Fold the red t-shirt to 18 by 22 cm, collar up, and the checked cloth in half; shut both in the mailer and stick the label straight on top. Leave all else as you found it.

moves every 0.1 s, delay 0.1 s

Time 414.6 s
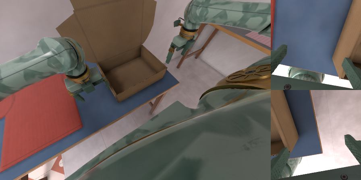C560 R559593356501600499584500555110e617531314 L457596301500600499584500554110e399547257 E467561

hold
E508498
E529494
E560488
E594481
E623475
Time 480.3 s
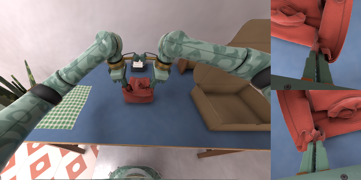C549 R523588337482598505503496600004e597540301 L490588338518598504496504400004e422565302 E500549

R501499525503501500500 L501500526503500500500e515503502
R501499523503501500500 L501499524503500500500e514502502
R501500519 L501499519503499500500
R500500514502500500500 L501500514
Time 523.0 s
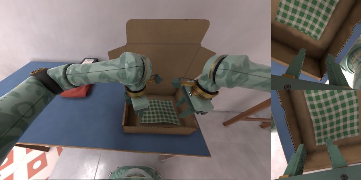C549 R549591301485599501502500600040e625542277 L507591302510600500524497403041e430553307 E500549

B498553496
R499499499500500500500 B498558496
B497562496
B497564495
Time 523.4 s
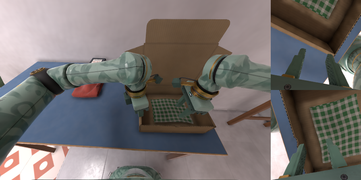C549 R549591301485599501502500600040e626542277 L507591302510600500524497403041e430553307 E500549

R500500499 B498564495
B498560496
B498555496
B498548496
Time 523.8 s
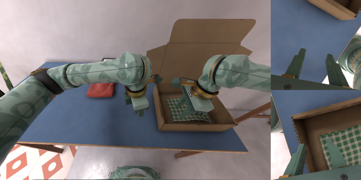C549 R550591301485599500503500600040e626542277 L507591302510599500524497403041e431553307 E500549

B498539497
B499529498
B499518499
hold
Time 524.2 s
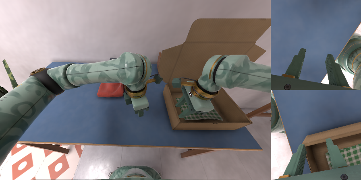C549 R550591301485599501503500600040e627542277 L507591302510599500524497403041e431553307 E500549

hold
hold
hold
hold
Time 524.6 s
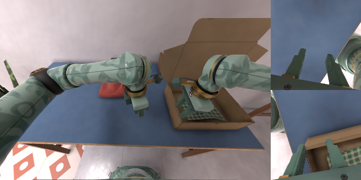C549 R549591301485599500503500600040e626542277 L507591302510599500524497403041e430553307 E500549

hold
hold
R498500501 L496500501500497500500
R495499502 L491500503499493500500
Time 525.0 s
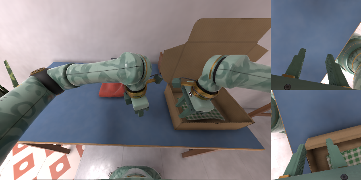C549 R549591301485599500503500600040e626542277 L507591302510599500524497403041e430553307 E500549

R492499503500499501500 L485499505499490501500
R491499504500499501503 L482499506499488501503
R490500505 L479500506498485501500
R488500505500500501503 L478500507498484501500
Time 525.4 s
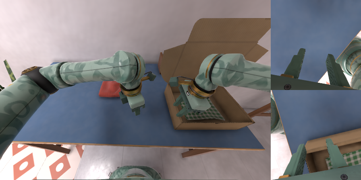C549 R547591302484599500502500600041e624542279 L502591304509600500537497407044e425551307 E500549

R488499506500499502500 L478499508498483502500
R488499506 L479499508498483502500e482496495
R488499506 L479500507499483501500
R487500506500500501500 L479500508499484501503
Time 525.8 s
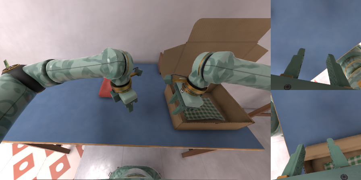C549 R542591305483598500501500600044e620542284 L493591308507600499558495419044e416548305 E500549

R487499506 L479499508499484501500
R488499507500499502504 L480499508499483502500
R487499507 L481500508499483501500
R487500507501500501505 L482500508499483501500
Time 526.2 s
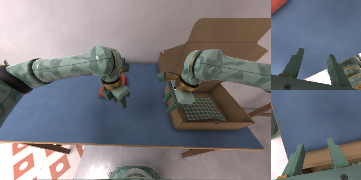C549 R537591308481598500500501600044e616543288 L484591311506600500576495435047e409546302 E500549

R487500507501500501500 L482499508499484501500
R487500507 L482499508499484501504
R487499507500500502500 L483500508499483501500
R487499507 L484500508499483501500
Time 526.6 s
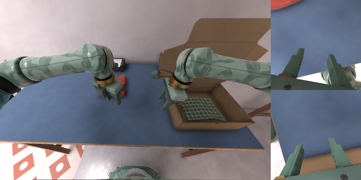C549 R531591311480598500500500600049e612543292 L476591315505600499589495455051e403544299 E500549

R487499508 L485499508499483501500e490498494
R487500508500499501504 L485499508500483501500
R486499508 L486500509500483501500
R486499508500500502500 L487500509500484501504
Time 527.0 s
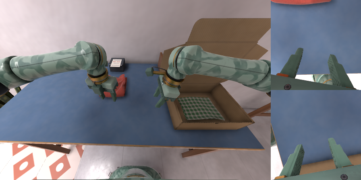C549 R526591314479598500499500600052e607544295 L470591318504600499598496478051e398542296 E500549

R486499508 L488499508500484501500
R488500507 L489499508500485501500
R492500505 L493499505500490501500
L497500501500496500500
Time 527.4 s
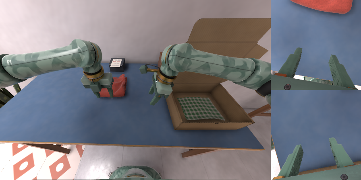C549 R520591318477597499499501600053e602545298 L464591322502600500600498501055e396540294 E500549

hold
hold
R500499499 L501499500
hold
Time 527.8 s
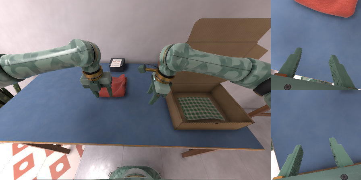C549 R519591319477597500499500600053e601545299 L464591323502600500600498505055e395540294 E500549

hold
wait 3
L499500499
hold
hold
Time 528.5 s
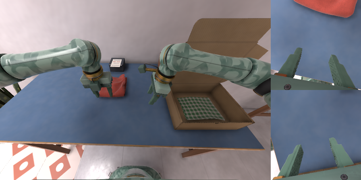C549 R519591318477597500499500600053e602545299 L464591323502600500600498505055e395540294 E500549

hold
R494500503500500501500 L496499503500493500500
R488500507 L492500507500486501500
R485500509500500501500 L490501509500483501500
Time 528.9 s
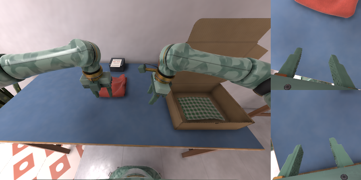C549 R518591319476597500499500600053e601545299 L463591323502600500600498508055e395540294 E500549

R485501509 L490501509500483501500
R486502508500500501500 L491501509501483501500
R486503508500500502500 L491503509501484501500
R485503509 L491504509500484501500
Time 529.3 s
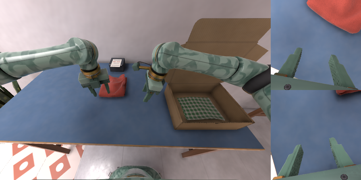C549 R512592323476597499499501600053e595546302 L459592327501600501595499532055e394538293 E500549

R485504510 L491504509500483501500
R485506510501500501500 L491505509501483501500e498504499
R485507510 L491506509501483501500
R485507510500501501500 L492507509500483500500
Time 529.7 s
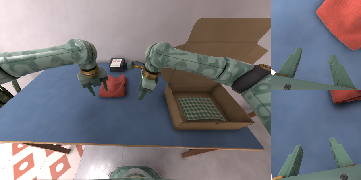C549 R506594327474597499499501600053e589547304 L455594331499600501584500554055e393538292 E500549

R484506510500501502500 L493507509500484500500
R484507510 L493508508501484501500
R484508511 L493509508501483502500
R484509511501501501500 L493509509501483501500
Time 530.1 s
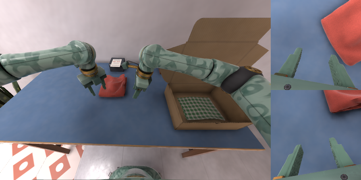C549 R500597331472596499500501600053e583550306 L452597335498600501569501573055e393539292 E500549

R484510511 L493509509501483501500
R484510511 L494510509501484501500
R484510511500501501500 L495510509501484501500
R484510512500501502500 L495511509501483501500
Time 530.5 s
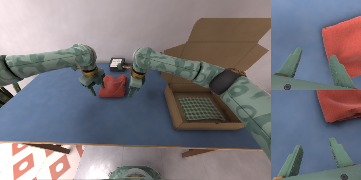C549 R493601336472596500501500600053e575553307 L449601339496600501549501587055e394540293 E500549

R484510512 L495511509501483501500
R483511511 L496511509501483501500
R483511511501501501500 L497510509501484501500
R484510511 L498510509501485501500
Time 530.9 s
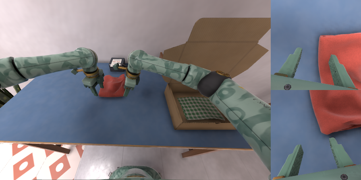C549 R486606341470595500501501600053e567556308 L447606343494600501526501597055e396541294 E500549

R486509510501501501500 L498509508501486501500
R489507508 L499507506501489501500
R492505505500501501500 L499505504501492500500
R496502503 L500503502500496500500
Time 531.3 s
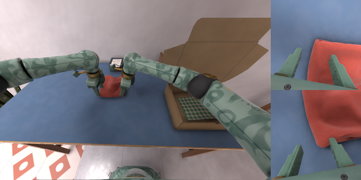C549 R480610345469595500502500600053e559558307 L446610346492600500507500600055e398542296 E500549

hold
L500499499
hold
R500500499501500500500 L500500499
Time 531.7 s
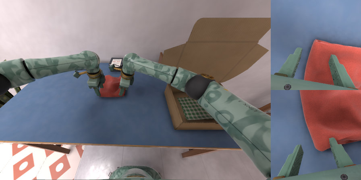C549 R479611346469595500503501600053e558558307 L446611347492600500503500600055e399542296 E500549

R499506499502500500500 L500506498502500500500
R499512498502500500500 L500512497
R498515498502500500500 L500516496503500500500
R498516498503500500500 L500517496503500500500
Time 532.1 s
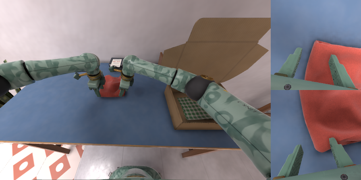C549 R479613346469595502503499600053e558560307 L446613346492600502503499600055e398544296 E500549

R498515498503500500500 L500516495503500500500
R499514498503500500500 L500514496503500500500
R500509499 L500509497
R500503499
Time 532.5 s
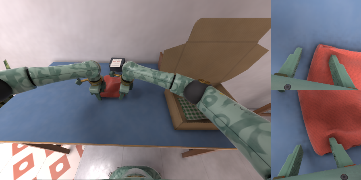C549 R478620345469595506503495600053e558564305 L446620345492600506503494600055e397547295 E500549

hold
R500500499
L500500500
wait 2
R499500500
hold
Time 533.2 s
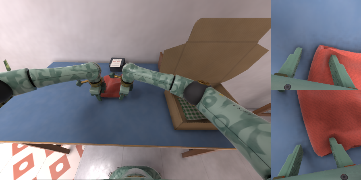C549 R478621345469595506503494600053e558564305 L446621345492599506503494600055e397548294 E500549

hold
R500500499
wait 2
L500500499
R500501500 L500501499
hold
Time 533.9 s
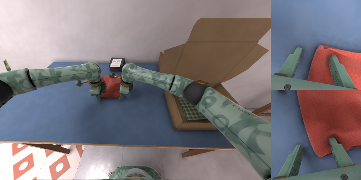C549 R478621345469595506503494600053e558564305 L446621345492599506503494600055e397548294 E500549

L500501500
R499500499
R499501499
L500501499
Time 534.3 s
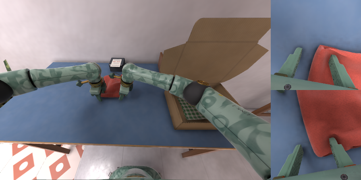C549 R478621345469595507503494600053e558564305 L446622345492599506503494600055e397548294 E500549

hold
R500501500500500500495 L500501500500500500493
R500501502 L500500502
R500501503500500500488 L500501503499500500494
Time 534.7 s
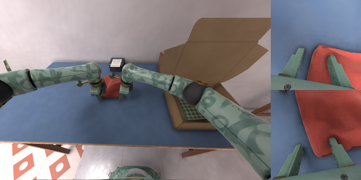C549 R478622345469595507503494600048e558565305 L446622345492599507503493600048e397548294 E500549

R500500503 L500500503
R500500503500500500493 L500500503500500500492
R500500504 L500500504
R500500503500500500493 L500501503500500500493
